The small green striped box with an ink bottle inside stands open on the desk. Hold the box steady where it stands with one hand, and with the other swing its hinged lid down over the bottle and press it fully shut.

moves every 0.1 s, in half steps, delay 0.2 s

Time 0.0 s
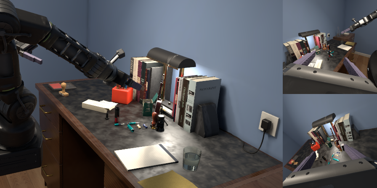C519 R495601571539543582583523449110e415533462 L397597643591528470463530412110e286568595

hold
Le509480496
Le527448492
Le539432491
Le547430492
L502498499e553432494
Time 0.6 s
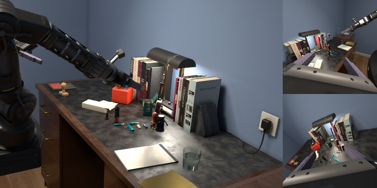C519 R494600571539543582583522449110e415533462 L397598643591528471463530412110e289562594

Le556436497
Le560440499
R500500498500500500460 L500500498500500500467e562446500
R503500505498500500460 L507504504e552462508
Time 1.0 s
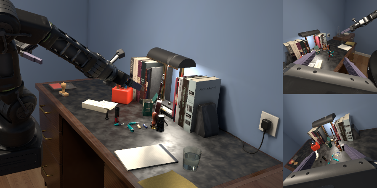C519 R494600571539543582583522449110e415533462 L397597643591528471463530412110e301547593

R507502516497498497460 L518510512498498501500e532480520
R512504536493496494500 L535520525497496503500
R520506554488494491500 L555532535497492505500
R524510567484492488460 L573538539496490507500
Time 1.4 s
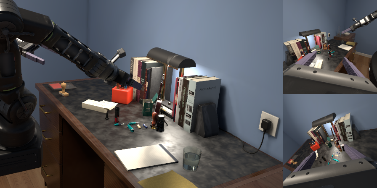C519 R495601573538544581584520450108e416533463 L400599645592528471463529411098e311539595

R525510571485492486460 L580542537496488509500
R527508572485492486460 L583542531496488509500
R527508572485492486460 L586542526496488507500
R527508570483492486460 L590542521496488507500
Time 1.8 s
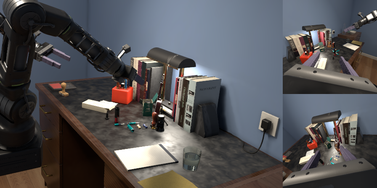C519 R501603589538550578588507453072e426529476 L416608653592533476468524408077e324535607

R527506570482492488460 L589540514496488509500
R527506570483492486460 L590540509496488507500e613498510
R525508569483492486460 L589538506496488507500e605504506
R525510567483492486500 L590536502496488507500e588508500
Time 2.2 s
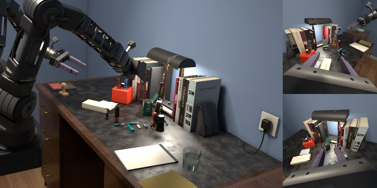C519 R507606605538556574591492459036e434528494 L436617658591538482474518405077e350531614

R525510569483490486500 L589536498496488507500
R527512568481490483500 L590536494496488507500
R528512566481490483500 L590536492496488507500
R527514562481490483500 L591536490496488507500
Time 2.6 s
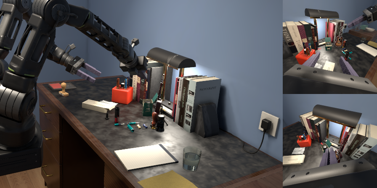C519 R513609621539562568592476469000e433530516 L456626659590543488481514403077e371533615

R526516557481490483500 L591534486496488509500
R524516555481490483500 L590534484494488509500
R525518551481492483500 L590534484494486509500
R525520545481492483500 L590536484496486509500
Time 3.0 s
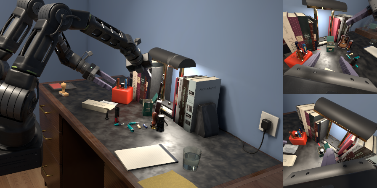C519 R519613635542567562590461481000e431538537 L476634657587548494488509401077e386537613

R524520538481490485500 L588536483496486509500
R524520530481490485500 L586538485493484511500
R521520525481490483500 L581538486493482513500
R514516518485492486500 L564530488493484511500
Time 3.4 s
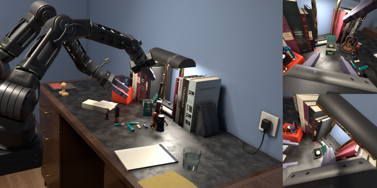C519 R524617645546571554586449495000e431550552 L496644654584555500497505400077e399544610

R508510508492496492500 L541520493496486507500
R503504503495498495500 L519510498497492503500
L507500497500496502500
hold
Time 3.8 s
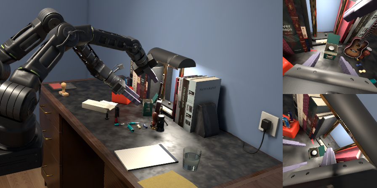C519 R528621649549572549581442504000e432559558 L508650652579561506507500400077e408550606

hold
R500498498 L498498500
hold
hold
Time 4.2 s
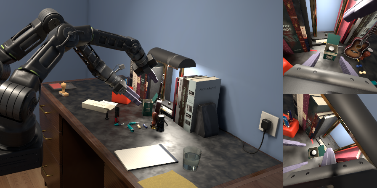C519 R528621649549572549581441505000e432559559 L508650653579562507509500400077e409551606

L499496498
hold
hold
R499500498 L499500498500500500497
R504510501 L507506497
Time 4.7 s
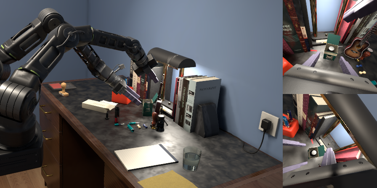C519 R528621649549572549581441505000e432560559 L508650653579561507509500400077e408550606

R509522506 L515514497
R516536512 L527522498500502500500
R518546519 L535526498498502500497
R520550519 L537530500e533542501
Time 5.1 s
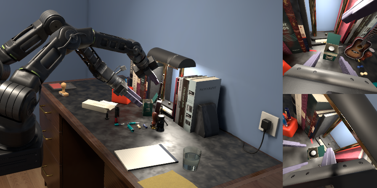C519 R529625651549572549581441505000e434562560 L511653653578562507508500400074e410552606

R520546519 L537528500500500498497
R520540519502498500500 L535524500
R519534517 L529522500502500500497
R514522511 L521514499
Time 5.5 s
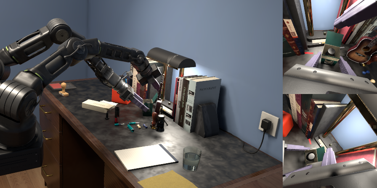C519 R534636655549572549581441505000e440572563 L519659653579561506508499400068e416561607

R507512506 L510506500500498498497
R501504502 L504502499
L500500498500500500497
hold
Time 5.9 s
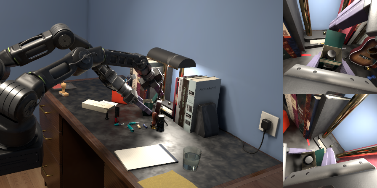C519 R537641658549572549581442505000e445582563 L523663653579561506508500400062e419566608

L498496500500500500497
hold
L499496498500500500497
L499498498
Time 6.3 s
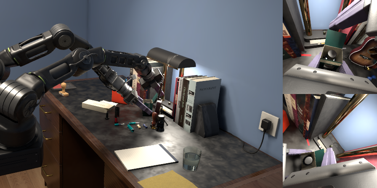C519 R537641658549572550581442505000e446582563 L523663653579561506508500400057e419566608

R497496495
R495496495
hold
hold
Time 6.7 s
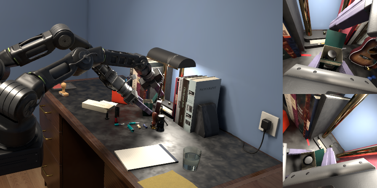C519 R537641658549572550581441505000e445582563 L524663653579562506508500400056e419566608

hold
R495496497
R489494495
R479492495500498502500
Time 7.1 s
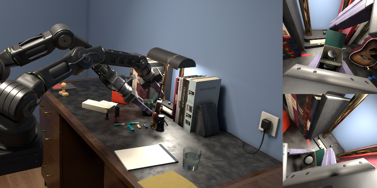C519 R536641658549572550581442505000e445581563 L523663653579562506508500400056e419566608

R470490495501494506500
R466486494500492508500
R461488493500490510500
R457496492499486514500
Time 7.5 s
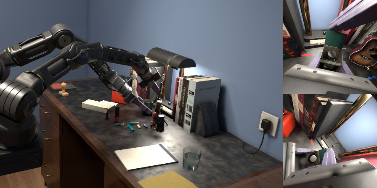C519 R532639657545573551582444507000e442576563 L523663653579561506508500400056e419566608

R460506489498484516500
R462520487500482518500
R463526490499480520500
R473522492498484516500
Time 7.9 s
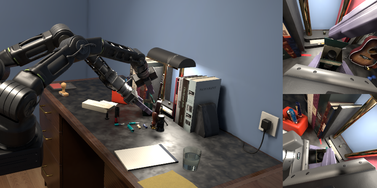C519 R523639656532578554586453517000e443569560 L523663653579561506508500400056e419566608

R483516494500490510500
R486514497500492508500
R491514496501494506500
R493516494501496504500
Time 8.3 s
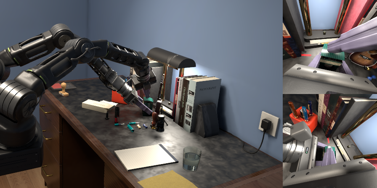C519 R518645655517581557589462527000e448570557 L523663653579562506508500400056e419566608

R496520493
R496526491
R496528491
R496532493
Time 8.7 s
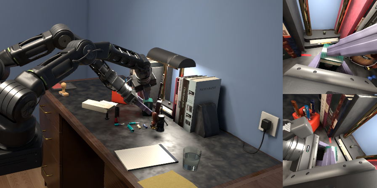C519 R517646654514580559589463528000e450571556 L523663653579561506508500400056e420566608

R494534490
hold
hold
R495520495
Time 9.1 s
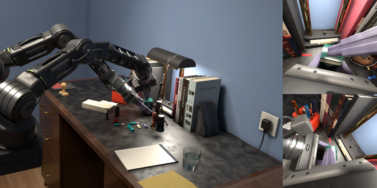C519 R517647654515579559588463528000e450570556 L523663653579561506508500400056e420567608

R497506497 L500498498500500500522
R496488499
R496468499
R497448493
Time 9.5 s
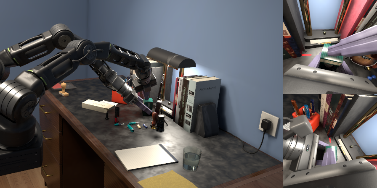C519 R517646654514580558589464528000e450571556 L523663653579562506508500400056e419566608

R495440487
R494440482
R494442480 L496496499
R493444476 L490492498
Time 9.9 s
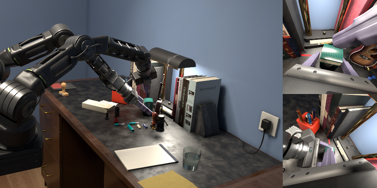C519 R517636653514581557589465529000e448567555 L524663653579562506508500400078e419566608

R492444473 L482486496
R492444473 L470474497
R492448472 L456462496
R492452472 L450456495
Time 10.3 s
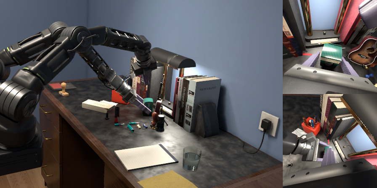C519 R515623648514581557589464529000e446558550 L521661653579562506508500400078e418564608

R493458476 L450456495e467454490
R496472483 L450456495
R496484489 L452456495
R497492495 L462462497
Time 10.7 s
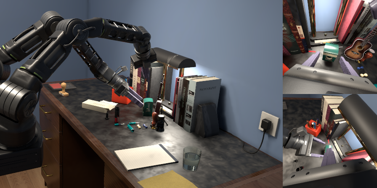C519 R514614642514581557589465529000e443551546 L510651652579561506508500400078e411553606

L474474496
L488486497
hold
hold
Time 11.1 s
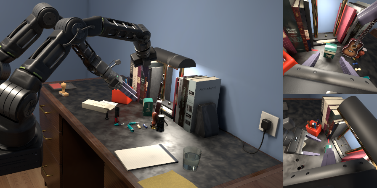C519 R514612642514581557589465529000e443550545 L503644652579561506508500400078e403545605

hold
hold
hold
hold
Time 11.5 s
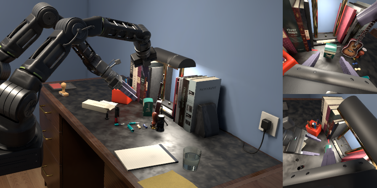C519 R514613642514581557589465529000e443550545 L503644652579562506508500400078e403545605

hold
hold
hold
hold
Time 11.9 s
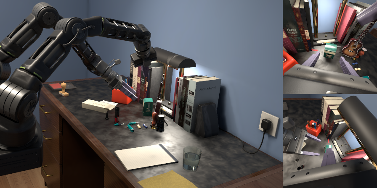C519 R514613642514581557589465529000e443550545 L503644652579562506508500400078e403545605

done
